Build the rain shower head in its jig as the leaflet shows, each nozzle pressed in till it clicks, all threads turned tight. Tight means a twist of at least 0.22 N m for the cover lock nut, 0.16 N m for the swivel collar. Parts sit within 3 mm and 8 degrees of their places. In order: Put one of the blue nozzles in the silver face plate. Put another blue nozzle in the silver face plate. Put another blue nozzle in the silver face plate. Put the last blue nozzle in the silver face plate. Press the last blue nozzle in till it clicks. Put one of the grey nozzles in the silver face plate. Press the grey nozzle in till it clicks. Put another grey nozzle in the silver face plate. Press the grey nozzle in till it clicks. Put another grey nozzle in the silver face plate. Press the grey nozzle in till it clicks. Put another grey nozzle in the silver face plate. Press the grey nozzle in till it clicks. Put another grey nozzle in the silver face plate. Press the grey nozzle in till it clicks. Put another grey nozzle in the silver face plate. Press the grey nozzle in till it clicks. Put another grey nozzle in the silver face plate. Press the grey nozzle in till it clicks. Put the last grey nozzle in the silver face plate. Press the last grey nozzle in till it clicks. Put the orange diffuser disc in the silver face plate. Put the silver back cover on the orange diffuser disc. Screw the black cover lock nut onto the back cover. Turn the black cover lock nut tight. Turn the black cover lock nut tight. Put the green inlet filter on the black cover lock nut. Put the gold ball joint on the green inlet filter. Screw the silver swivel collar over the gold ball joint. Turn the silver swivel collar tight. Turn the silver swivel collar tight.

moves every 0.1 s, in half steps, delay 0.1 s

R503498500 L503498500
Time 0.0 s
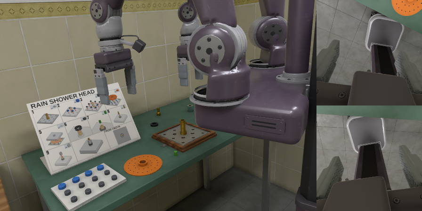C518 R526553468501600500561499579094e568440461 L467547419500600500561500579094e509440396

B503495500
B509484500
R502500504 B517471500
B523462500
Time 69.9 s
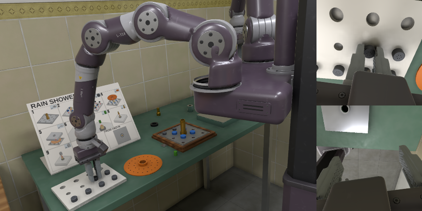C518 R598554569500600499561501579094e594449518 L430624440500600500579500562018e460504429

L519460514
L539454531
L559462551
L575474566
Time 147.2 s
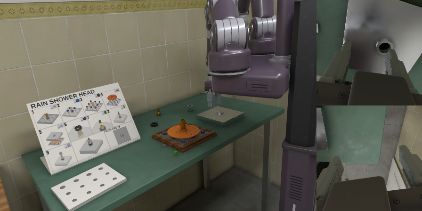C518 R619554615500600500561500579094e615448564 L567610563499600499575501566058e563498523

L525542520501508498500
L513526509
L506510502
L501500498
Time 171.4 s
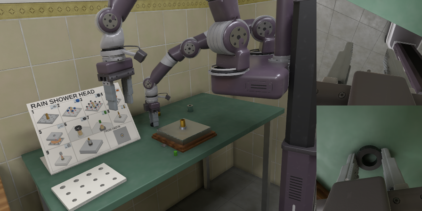C518 R484629563500600500461500592040e537529546 L467554421500600501562499579052e517450438

hold
hold
hold
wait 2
R507468495500490500500
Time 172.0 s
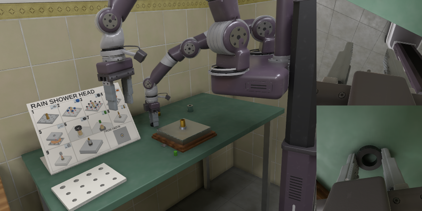C518 R484629563500600500461500592040e537529546 L467553421500600501562499579052e517450438

R513438485500480500500
R529422464500468500500
R549430442501456498500
R560440425501450498500
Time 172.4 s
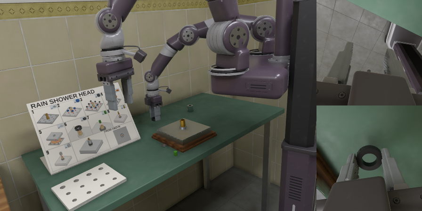C518 R490614554499600501439499579040e537508543 L467554421500600501562499579052e517450438

R567450418500450497500
R568460416498450499500
R568462416498450499500
R568464416498448499500
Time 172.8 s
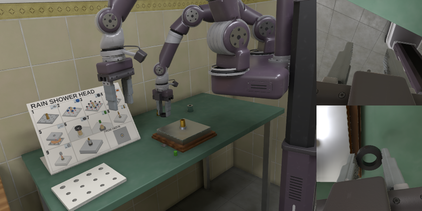C518 R502607539499600501417499556040e540491533 L467554421500600501562499579052e517450438

R568466416500448497500
R563474422498452499500
R555484431498456499500
R542502449498464499500
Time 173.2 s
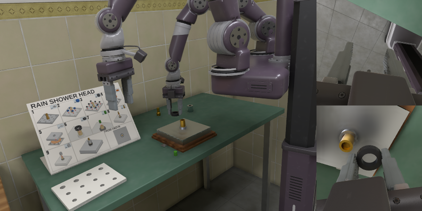C518 R514602523500600500403500525040e545482523 L467554421500600501562499579052e517450438

R529516467500472500500
R516516485500484500500
R507506495
hold
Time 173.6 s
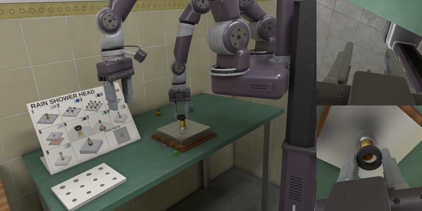C518 R518605519500600500401500512040e545483520 L467554421500600501562499579052e517450438

hold
R507500501
R510502501
R509502502
hold
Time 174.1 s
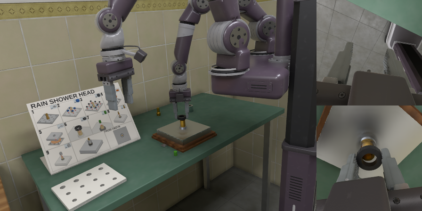C518 R519605519500600500401500512040e546483520 L467553421500600501562499579052e517450438

hold
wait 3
R504498501
hold
hold
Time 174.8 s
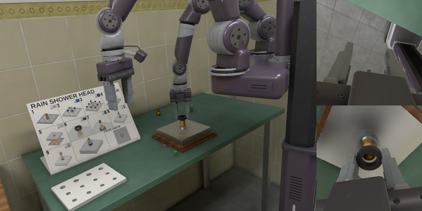C518 R519605519500600500401500512040e546483520 L467553421500600501562499579052e517450438

hold
R503502500
R503508500500498500500
R503510500499490502500
R502508501499478502500
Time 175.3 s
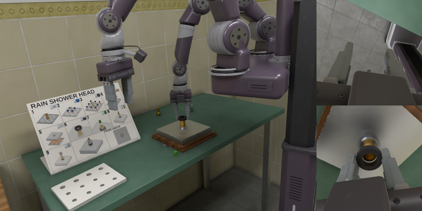C518 R519607519500600500400500510040e545484520 L467554421500600501562499579052e517450438

R503504503500458500500
R504502501500440500500
R503500500502430501500
R501500498502428501500
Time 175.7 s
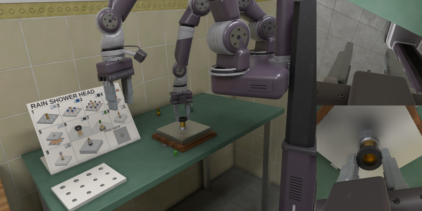C518 R519608519500600500404500471040e545485520 L467554421500600501562499579052e517450438

R502500501500428500500
R502500501500432500500
R502498501499456502500
hold
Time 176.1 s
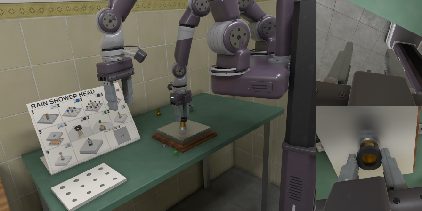C518 R519608519500600500426500433040e545485520 L467554421500600501562499579052e517450438

R503498500500498500500
hold
R503498500
R503500500500496500500
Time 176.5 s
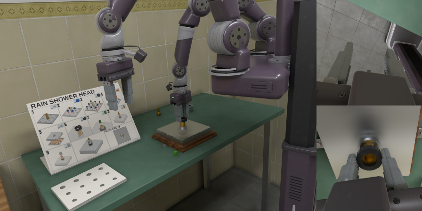C518 R519608519500600500427500432040e545485520 L467554421500600501562499579052e517450438

R503508500500476500500
R503516500502454501500
R502520501500442503500
R502518501499440502500
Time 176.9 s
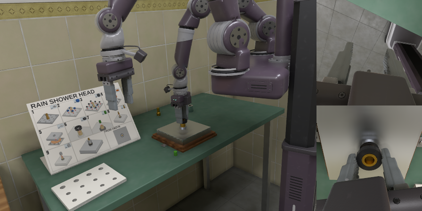C518 R519611519500600500448500415040e544488520 L467554421500600501562499579052e517450438

R503512500500442500500
R503506500502454501500
R503502500500510500500
R504502501500570500500
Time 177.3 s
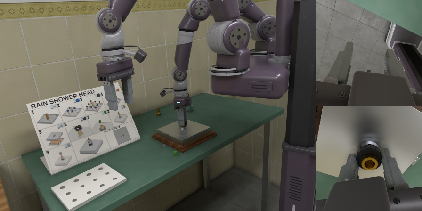C518 R519612519500600500468500405041e543489520 L467553421500600501562499579052e517450438

R504502501498608499500
R504502501498618499500
R504500501500618500500
R504500501500618500500
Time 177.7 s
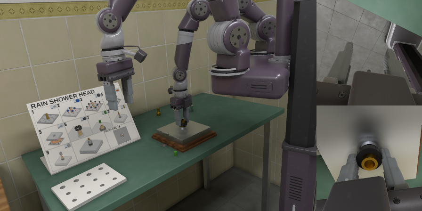C518 R519612519500600500410500455040e543489520 L467554421500600501562499579052e517450438

R503500500497618500500
R503500500497618500500
R503500500500618500500
R503500500500618500500
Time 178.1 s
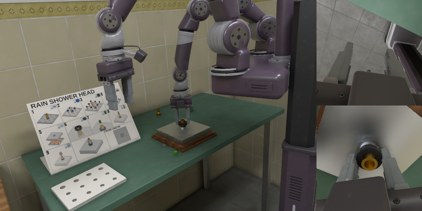C518 R519613519500600500407500537040e543489520 L467553421500600501562499579052e517450438

R502500501500616500500
R502500501497616500500
R502500501497616500500
R502500501498616499500
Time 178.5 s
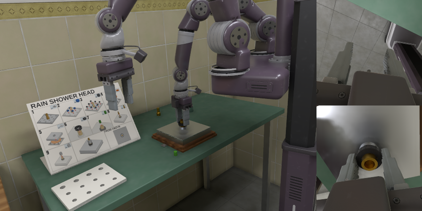C518 R519613519500600500465500594040e543489520 L467553421500600501562499579052e517450438

R502500501498616499500
R502500501498618499500
R502500501497616500500
R502500501499616502500
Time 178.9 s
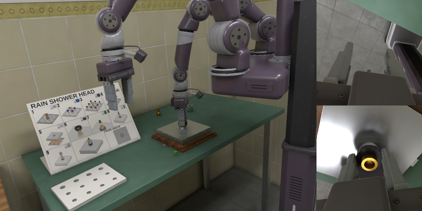C518 R519613519501600500545499589040e543489520 L467554421500600501562499579052e517450438

R502500501499616502500
R502500501499616502500
R502500501499616502500
R503500503499618502500
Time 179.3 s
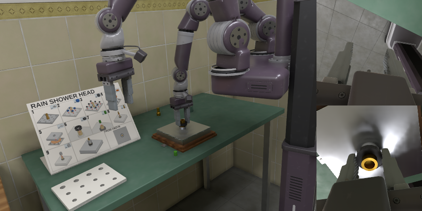C518 R519613519501600501596499526040e543490520 L467554421500600501562499579052e517450438

R503500503499616502500
R503500503499616502500
R503500503499616502500
R503500503499618502500
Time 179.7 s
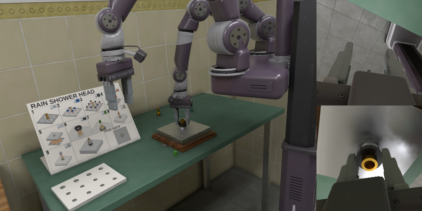C518 R519613519500600500585499447040e543490520 L467554421500600501562499579052e517450438

R503500503500618500500
R503500503500608500514
R504500501500570500500
hold
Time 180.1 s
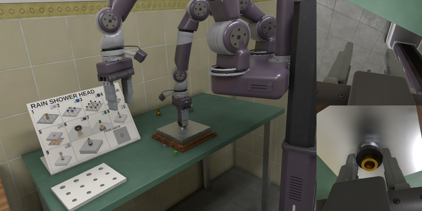C518 R519613519500600500529500404054e543490520 L467554421500600501562499579052e517450438

hold
R502498501500492500500
R502496501500454500500
R503496500502412501500
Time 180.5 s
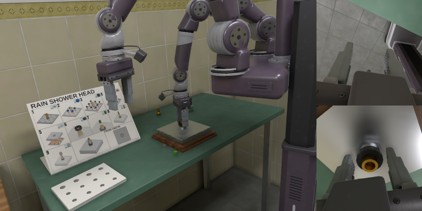C518 R519613519500600500539500408054e543490520 L467554421500600501562499579052e517450438

R503496500502388501500
R503498500500384500500
R502498501500384500500
R502500501500384500500
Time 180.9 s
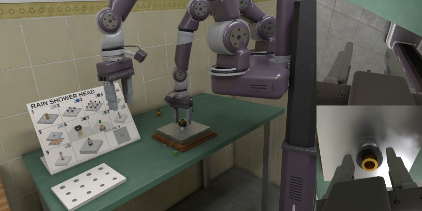C518 R519613519500600500594500465054e543489520 L467553421500600501562499579052e517450438

R503500500502384501500
R504500501502384501500
R503498500500384500500
R503498500500384500500
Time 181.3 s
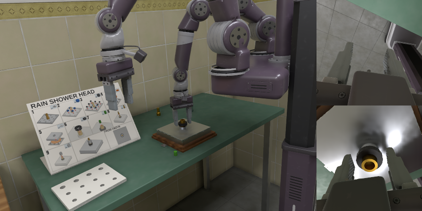C518 R519613519500600500589500546054e543490520 L467554421500600501562499579052e517450438

R503498500500384500500
R503498500502384501500
R502498501502384501500
R502498501500384500500
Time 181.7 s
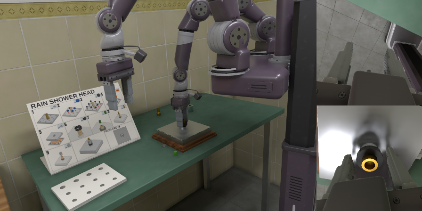C518 R519613519500600500526500597054e543490520 L467554421500600501562499579052e517450438

R503498500500386500500
R503498500502384501500
R503498500502384501500
R503498500500384500500
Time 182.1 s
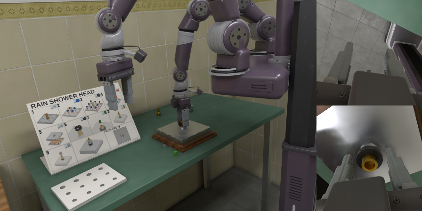C518 R519613519500600500446500584054e543490520 L467554421500600501562499579052e517450438

R502498501500384500500
R503500503502384501500
R504500501502384501500
R503498500502384501500
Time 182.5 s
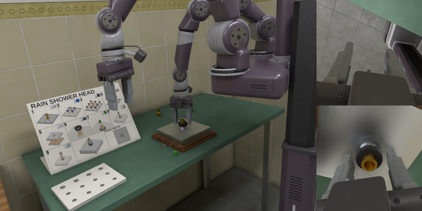C518 R519613519500600500401500517054e544490520 L467554421500600501562499579052e517450438

R500498500500384500500
R502498501500384500500
R503498500502384501500
R503498500502386501500
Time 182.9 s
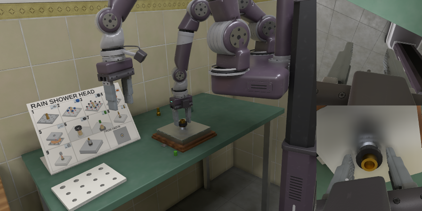C518 R519613519500600500428500430054e544490520 L467554421500600501562499579052e517450438

R503498500500386500500
R502498501500392500460
R503498500499430502460
R503498500499472502460
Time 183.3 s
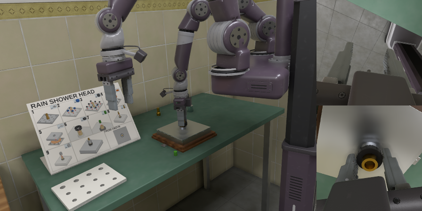C518 R519613519500600500482500402040e544490520 L467554421500600501562499579052e517450438

R503498500500496500490
R503498500500500500490
R503498500499500502490
hold
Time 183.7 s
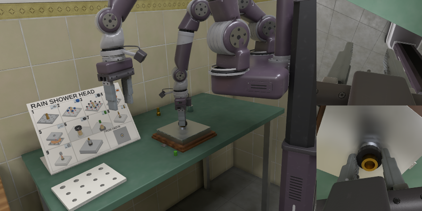C518 R519613519500600500483500402040e544490520 L467553421500600501562499579052e517450438

hold
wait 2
R503500500500546500500
R503502500500594500500
R503504500499614502500
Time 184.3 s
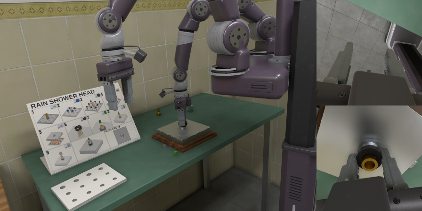C518 R519613519500600500462500407040e544490520 L467553421500600501562499579052e517450438

R503504500499616502500
R503504500497616500500
R503504500497616500500
R503504500499618502500
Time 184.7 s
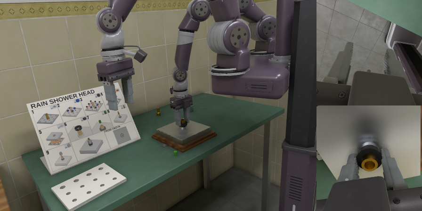C518 R519613519500600500406500465040e543490520 L467554421500600501562499579052e517450438

R503504500500618500500
R503504500497618500500
R503504500497616500500
R503502500500616500500
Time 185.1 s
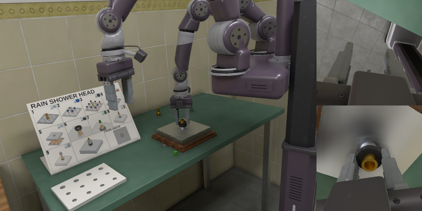C518 R519613519500600500417500555040e543490520 L467553421500600501562499579052e517450438

R503502500500616500500
R503502500497618500500
R503502500497616500500
R502502501498616499500
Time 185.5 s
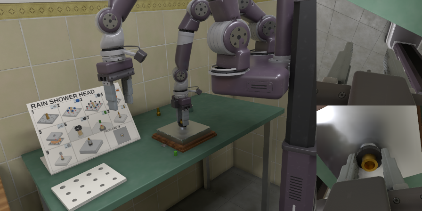C518 R519613519500600500484500599040e543490520 L467553421500600501562499579052e517450438

R502502501497616500500
R502502501497616500500
R502502501497618500500
R502502501497618500500
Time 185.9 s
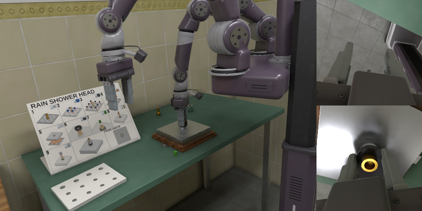C518 R519613519500600501553499585040e543490520 L467553421500600501562499579052e517450438

R502502501499616502500
R502502501499616502500
R502502501499616502500
R502502501499616502500
